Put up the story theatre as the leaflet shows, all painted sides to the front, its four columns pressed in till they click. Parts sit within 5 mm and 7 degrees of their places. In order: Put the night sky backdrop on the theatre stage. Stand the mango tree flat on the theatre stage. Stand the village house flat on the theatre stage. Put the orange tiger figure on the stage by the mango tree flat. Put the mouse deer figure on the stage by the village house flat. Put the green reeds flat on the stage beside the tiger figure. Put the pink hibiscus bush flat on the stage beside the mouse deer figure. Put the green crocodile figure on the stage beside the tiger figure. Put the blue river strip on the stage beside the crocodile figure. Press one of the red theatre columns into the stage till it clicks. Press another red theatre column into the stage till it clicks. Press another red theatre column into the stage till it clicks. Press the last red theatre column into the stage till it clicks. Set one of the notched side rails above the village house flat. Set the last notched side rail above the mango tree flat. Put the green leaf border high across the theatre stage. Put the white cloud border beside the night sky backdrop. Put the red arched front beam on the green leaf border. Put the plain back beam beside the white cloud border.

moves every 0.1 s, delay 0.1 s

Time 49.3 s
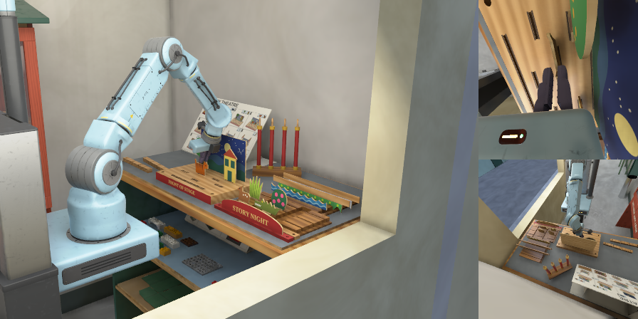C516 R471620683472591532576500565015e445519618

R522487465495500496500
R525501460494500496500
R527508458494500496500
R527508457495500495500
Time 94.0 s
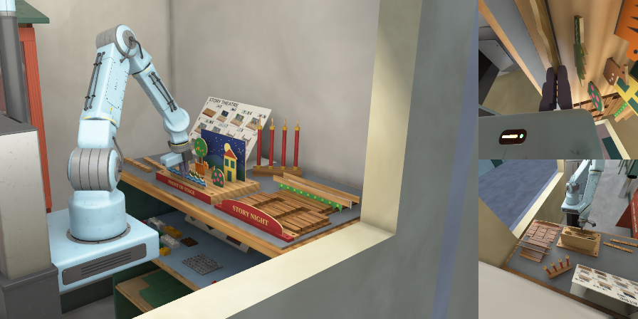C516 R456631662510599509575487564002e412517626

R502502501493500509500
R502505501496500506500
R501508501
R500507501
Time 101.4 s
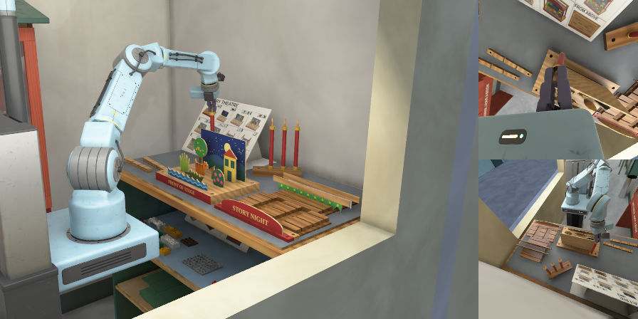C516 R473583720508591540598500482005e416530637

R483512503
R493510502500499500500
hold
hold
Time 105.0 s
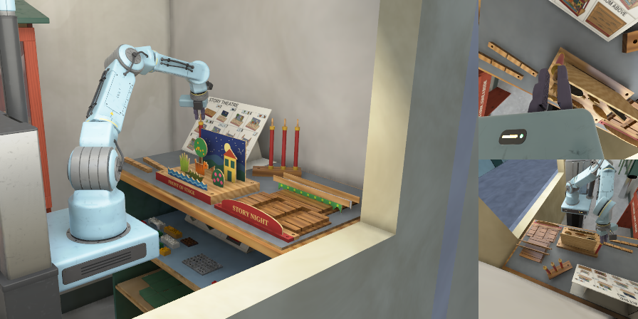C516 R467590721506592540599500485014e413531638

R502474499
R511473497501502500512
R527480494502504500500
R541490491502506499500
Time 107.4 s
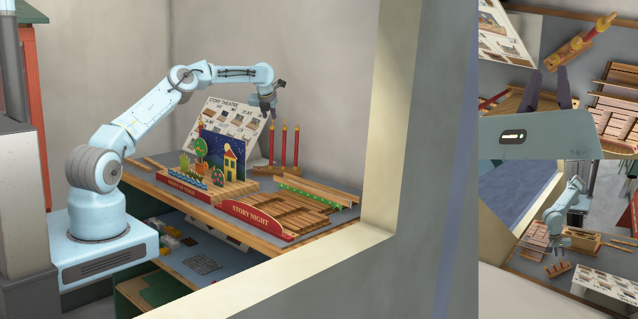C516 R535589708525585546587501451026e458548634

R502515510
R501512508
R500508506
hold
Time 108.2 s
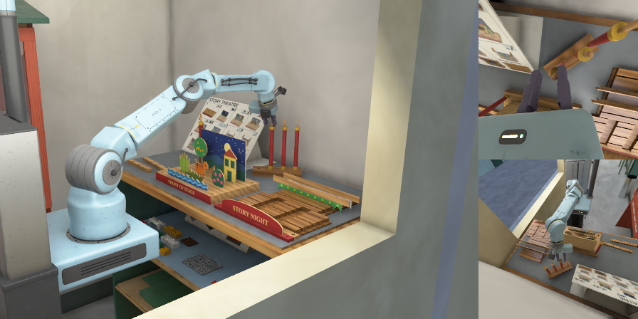C516 R536594711525585546587501451019e460554636

hold
hold
hold
hold
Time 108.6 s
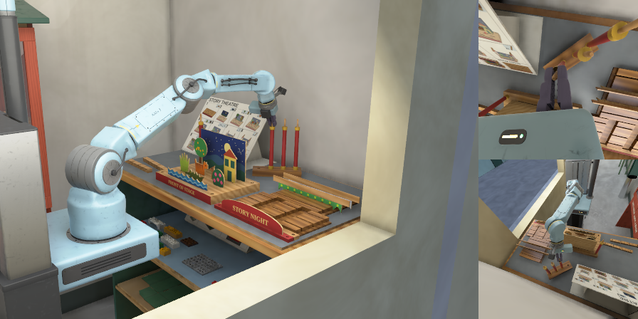C516 R536594711525585546587501452005e460554636

hold
R500495500
R500491500
R500488500
R499486498
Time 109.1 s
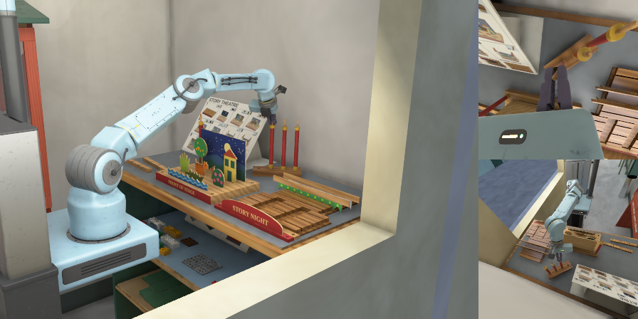C516 R536592711525585546587501451005e461554635

R495481491500498500500
R489477482500496500500e480471497
R486483473500492500500
R486493467499488500500
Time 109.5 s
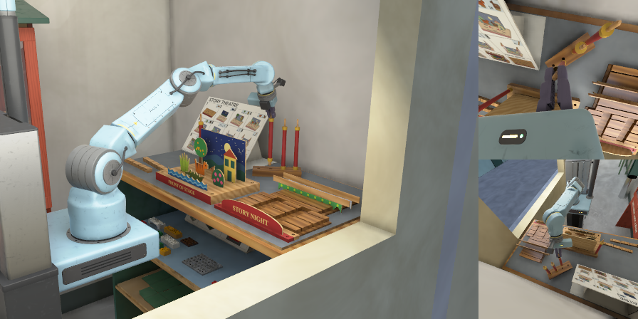C516 R533583706523585548590501456005e454542633

R485498462499486500500
R483499458500484500500
R481500455500482500500
R482500453499482500500
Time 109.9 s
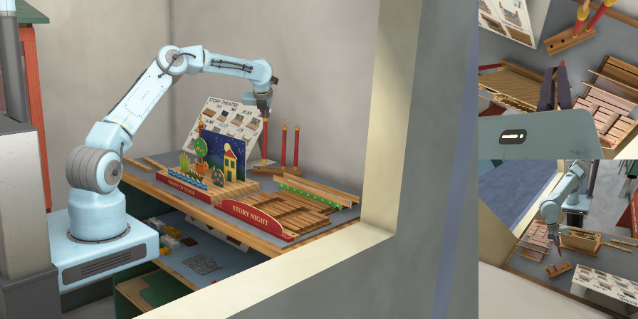C516 R525582689512584552597500477005e448525622

R481500454499482500500
R482500456500483500500
R486503463500485501500
R491510475499490501500
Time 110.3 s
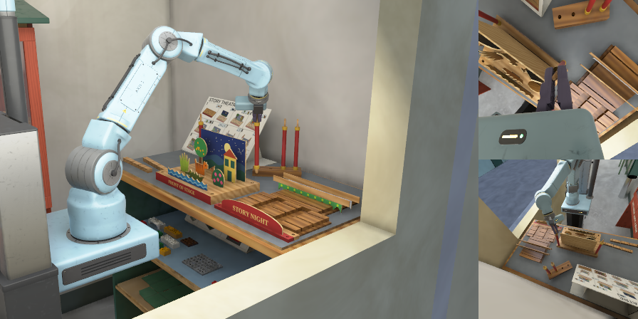C516 R517582669499584554600499503005e447513609

R495513486499494500500
R498508494
hold
hold
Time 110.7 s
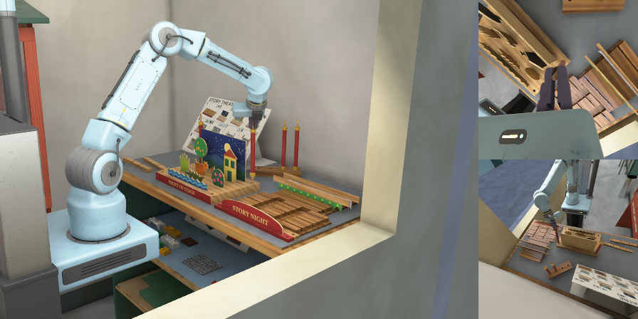C516 R515586664495585553599499511005e448513608

hold
R501502501500500501500
R501504502
R501505502
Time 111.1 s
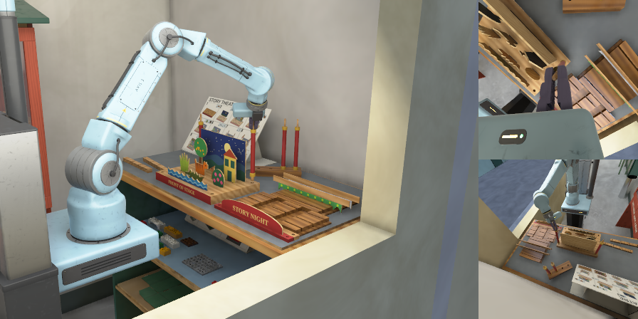C516 R515587664494585553599500511005e449513608

R500505501
R500505500
R500505500
R500503500
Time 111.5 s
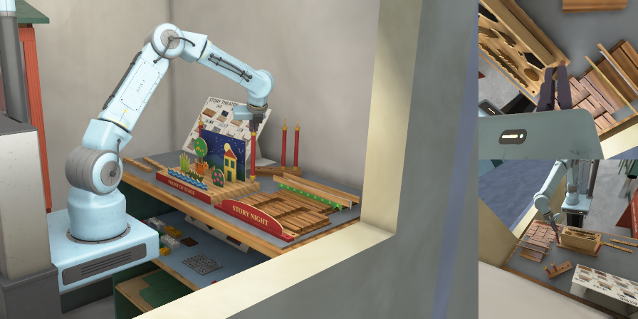C516 R515589664494585553599501511005e449514609

hold
hold
R500505500
R500509500
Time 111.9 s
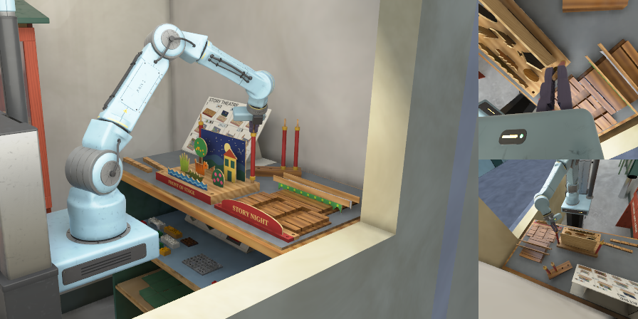C516 R515590664494585553599500511005e449514609

R500511501
R500511502
R500512503
R500515504
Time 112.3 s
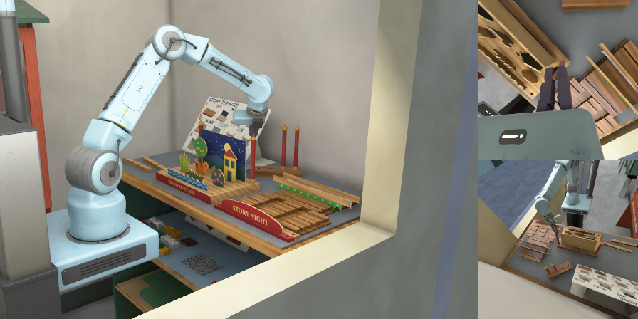C516 R516592664494585553599500511005e450515610

R500516504
R499514503
R500509502
R500504501
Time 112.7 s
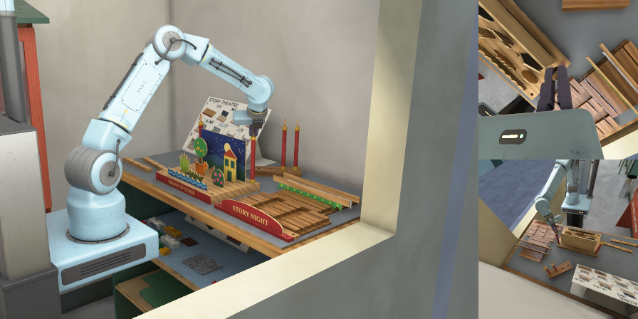C516 R516593664494584554599500511005e450515610

R500500500
R500497500
R500496500
hold
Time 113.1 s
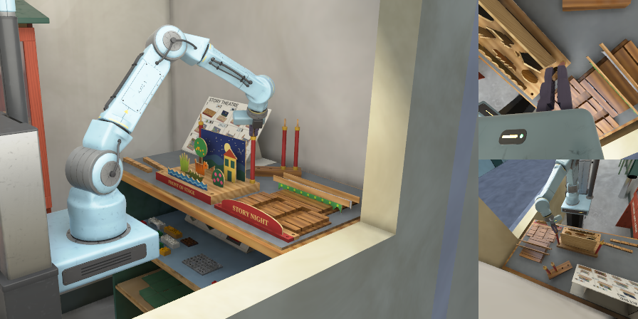C516 R516593665494584553599501511005e450515609

R500496499
hold
hold
hold
R500498499500500500510
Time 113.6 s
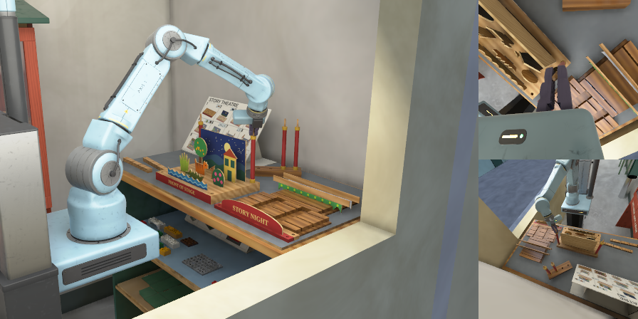C516 R515592665494585553599500511005e450515610

R500498499500500500508
hold
hold
R500501500
R500495500
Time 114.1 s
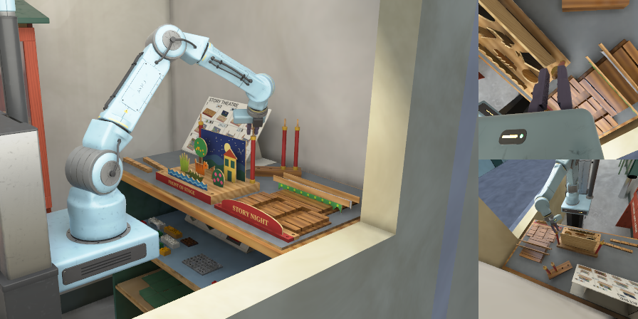C516 R516592664494584553599500511014e450515609

R501488500
R502478500
R503472503500501500512
R510476513501506500500
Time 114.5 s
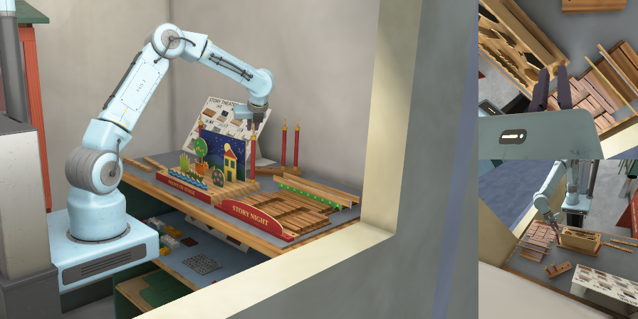C516 R516585664494585553599500511014e449513608

R518486525502512499500
R523498532503515499500
R524503533504516499500
R525506533504517499500
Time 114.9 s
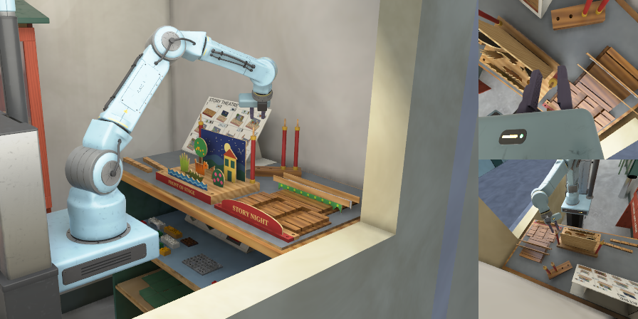C516 R524580675504583556600500493026e450519615

R525507534504517499500e505527527
R526507534504517499500
R526507533504517499500
R525507531504516498500
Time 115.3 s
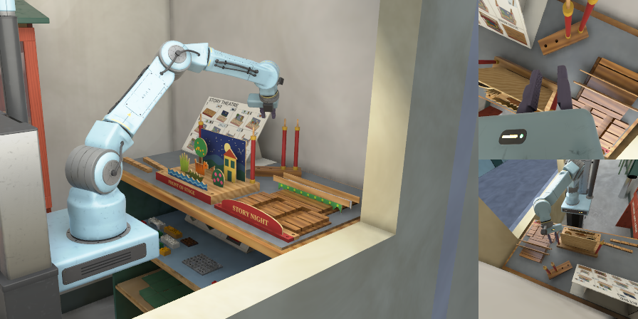C516 R535582690519580557595500468026e454532626

R522506529503514498500
R518505523503512499500
R514504517502509499500
R508502509501505499500
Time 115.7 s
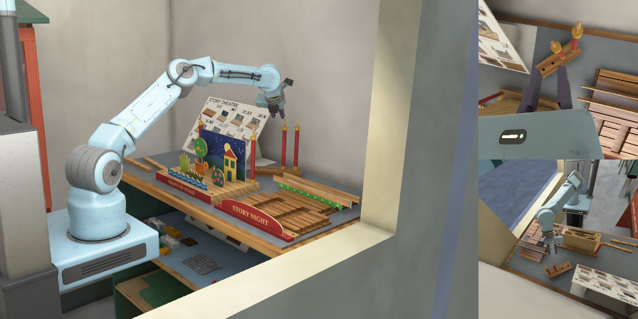C516 R544585702532577555586500450026e458545632

hold
hold
hold
R502507505
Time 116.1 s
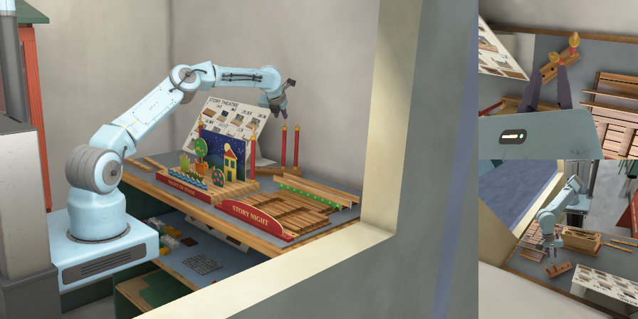C516 R545585703534577554585500447026e459546632

R504513510501500501500
R506517513
R505515513
R503512510
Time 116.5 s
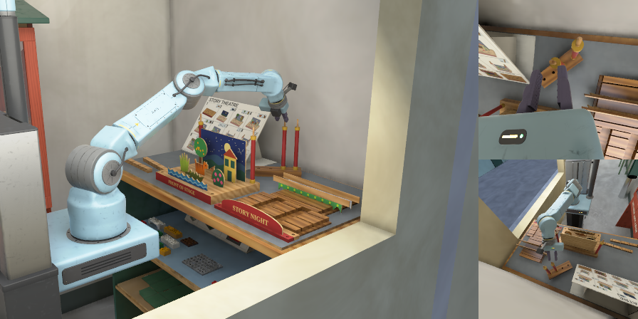C516 R547591707533577555585501447026e464554633

R501509508
R500505504
hold
hold
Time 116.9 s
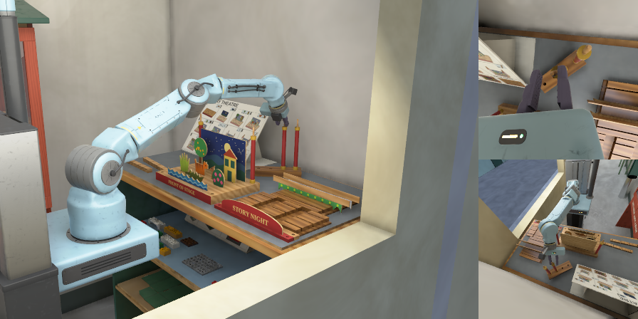C516 R548594710533577555585501447026e465557634

R500500500500500500474
hold
R500500500
hold
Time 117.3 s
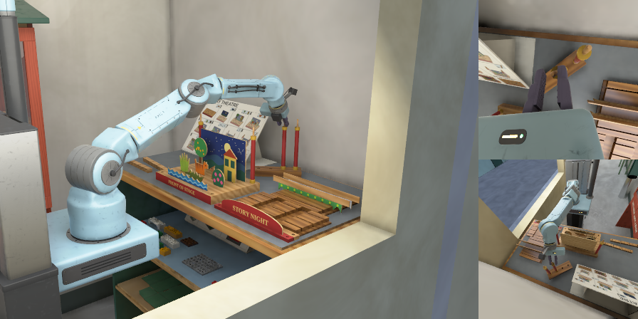C516 R548594710533577555585501447007e465557634

hold
hold
hold
hold
R500495500
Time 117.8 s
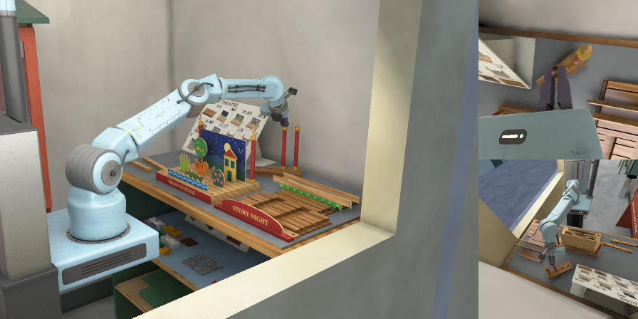C516 R548594710533577555585501447005e465557634

R500491500
R501488500
R500485499
R496477496
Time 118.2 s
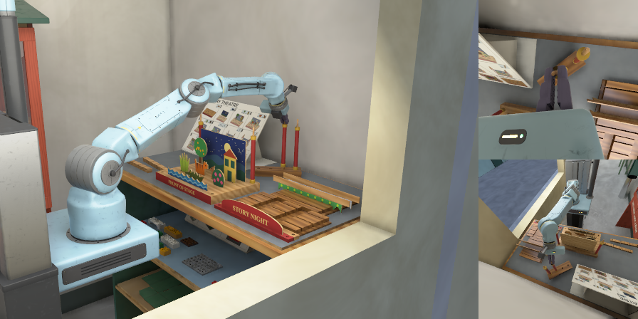C516 R548590710533577555585501447005e466556633

R490468492500499500500
R483461489500497500500
R477458489500496500500
R470459489500493500500
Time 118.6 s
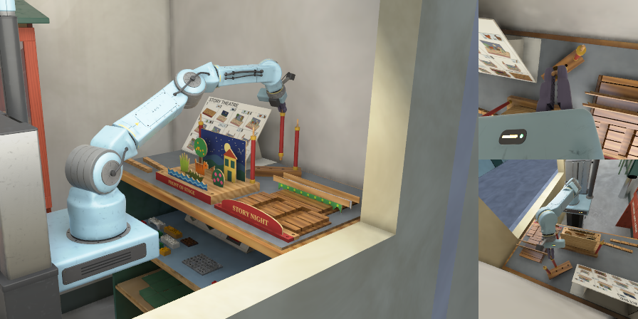C516 R542575707532576556587501450005e459542630

R464463490500490500500
R459468491499487500500e470466490
R455473493499485500500
R452479495500484501500
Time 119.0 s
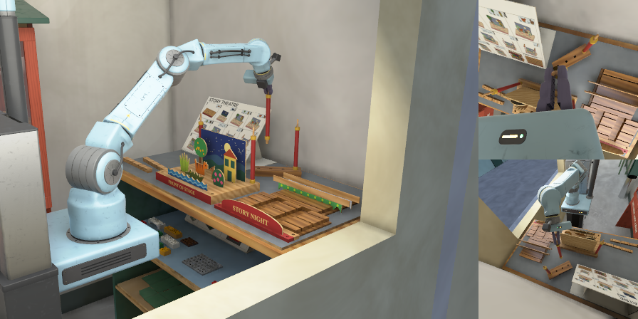C516 R526559702522576561594500465005e445526626

R449482495500483501500
R448484495500482500500
R449486496499482500500
R450487496499482500500
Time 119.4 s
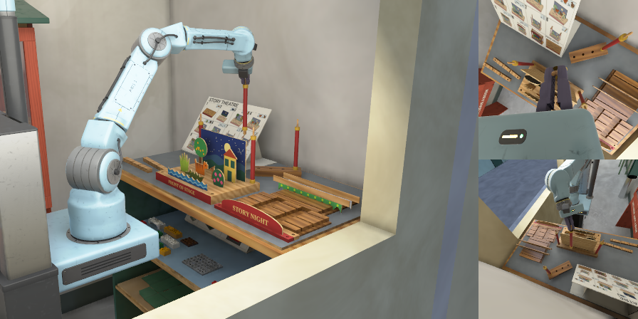C516 R503551700505576565600501491005e434514618

R449486496500481500500
R449486496500481500500
R450487495500482500500
R449490496500482500500
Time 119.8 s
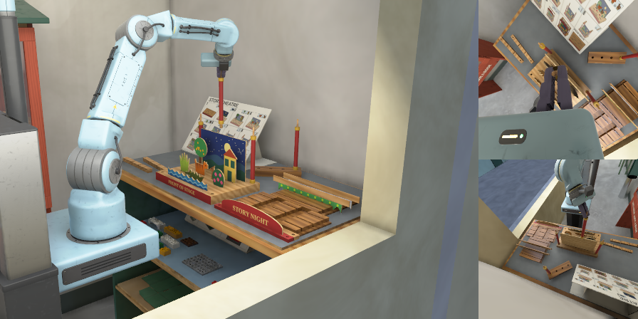C516 R481545698488576564598500519005e426506609

R448493495499482500500
R450499495499482500500
R451505495500482501500
R451513495500482501500
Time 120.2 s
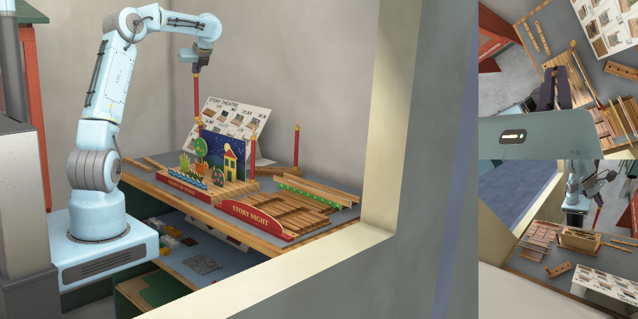C516 R458544696471576558589500545005e421501603

R453521495500483500500
R459531495500485500500
R466540496500488500500e491501504
R475545497500491500500
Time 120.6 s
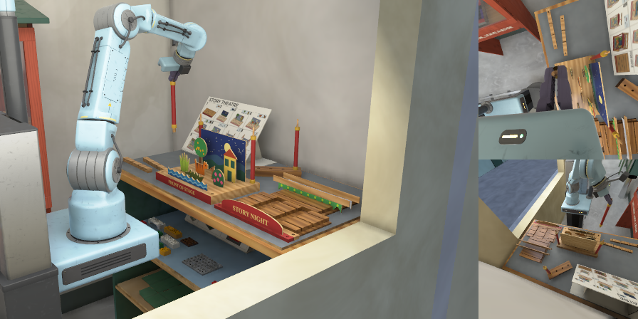C516 R439555693457576549576500565005e416500601

R482549498499493500500
R490549499499496500500
R494545500500498500500
R496538499
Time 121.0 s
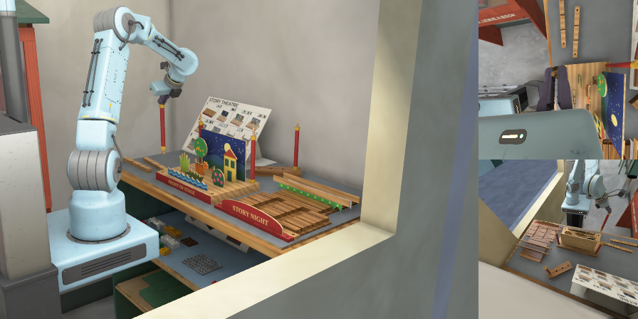C516 R432576693453576545570501572005e416504607

R499529499500499500500
R500514500
R500504500
hold
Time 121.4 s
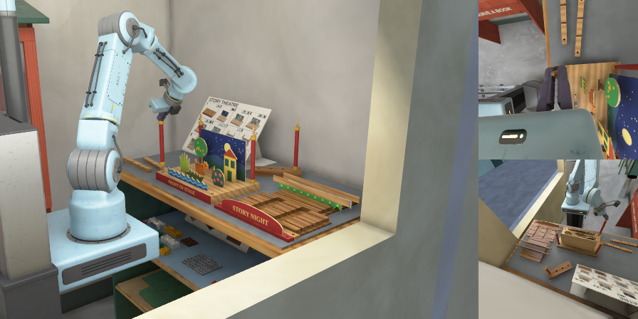C516 R431586693453576544569500573005e417506611

hold
R501500498
R501500497
R501502498499500500500
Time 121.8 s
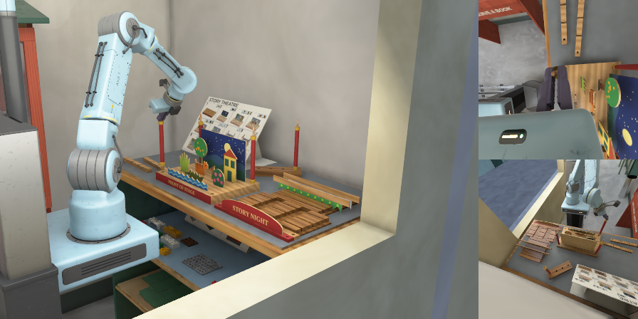C516 R431586692453576544569500573005e417505610

R500504499
R500504500
R500504500
R500506500
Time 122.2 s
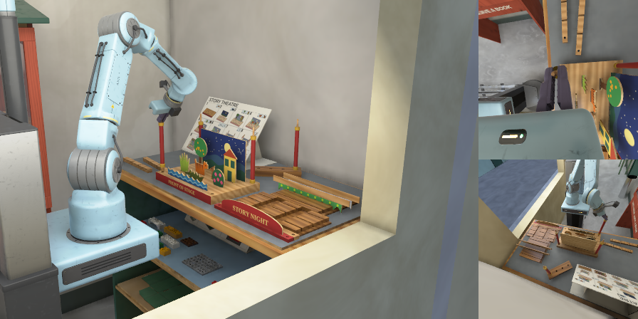C516 R431588692453577544569501573005e418506611

R500506500
hold
R500501500
hold
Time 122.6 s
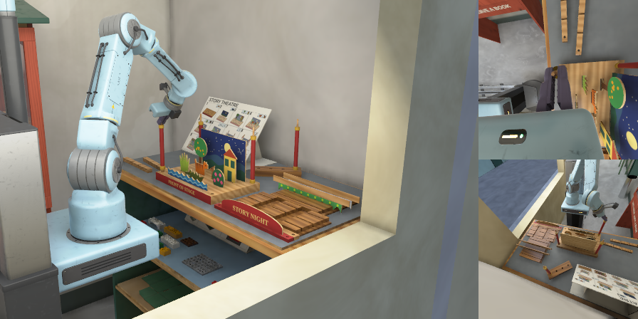C516 R431590692453577544569501573005e418506612

hold
R500504500
R500509500
R499511501
R498510501
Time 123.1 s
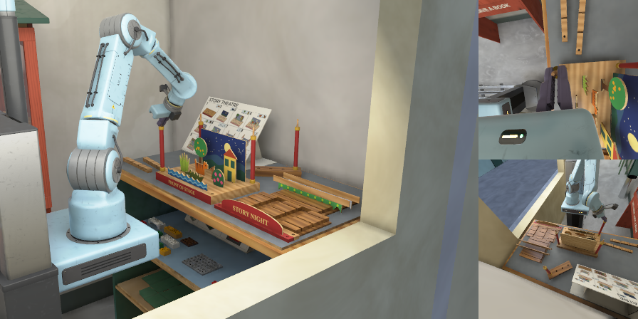C516 R431592692453576544569501573005e418507613

R498512502
R497515503
hold
hold
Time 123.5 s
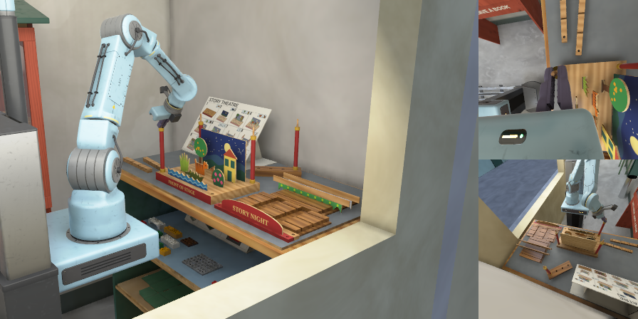C516 R431592692452575545569501572005e419507613

R498510501
R499504500
R499501500
R500498499
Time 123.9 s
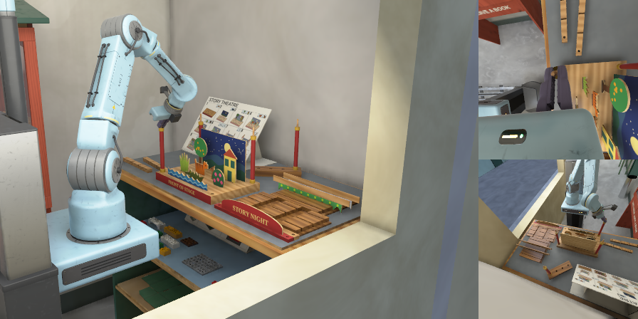C516 R431592692452576545569501572005e419507613

R500497499
hold
hold
R500497500500500500510
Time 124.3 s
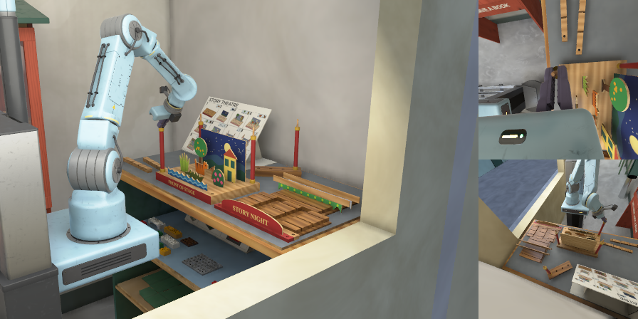C516 R431592692453576544569501573005e418507613

R500497500500500500508
hold
hold
R500498500
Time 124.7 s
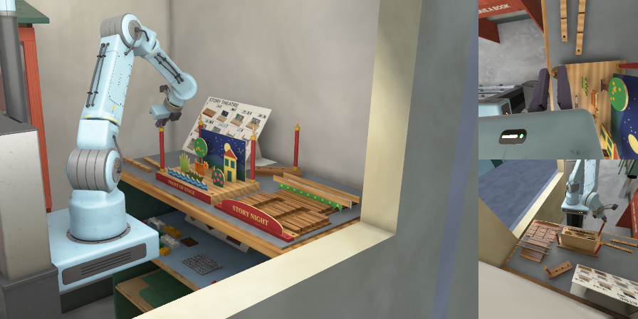C516 R431591692453576544569501573014e418507613

R501492500
R503483501
R505474501500501500500
R517477501501506500512
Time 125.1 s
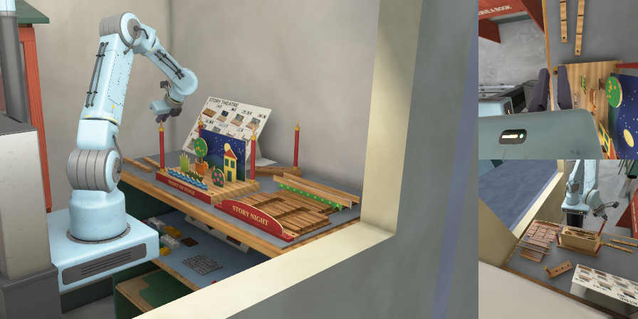C516 R432584692453576544569501572014e418505610

R536489503502512500500e505500500
R550499505502516500500
R553503506502517500500
R553503504503518500500
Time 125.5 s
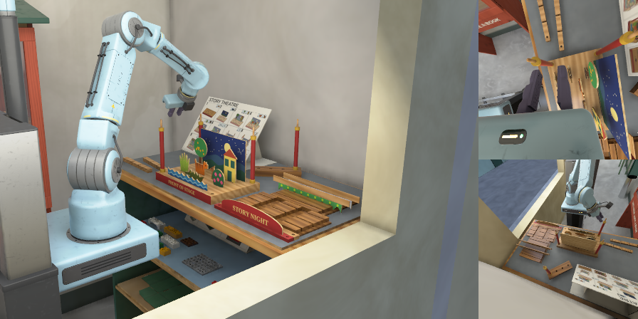C516 R451582694464575555583499556026e422506611

R554502504503518500500
R553502505502517500500
R554502505502518500500
R554502504503518500500
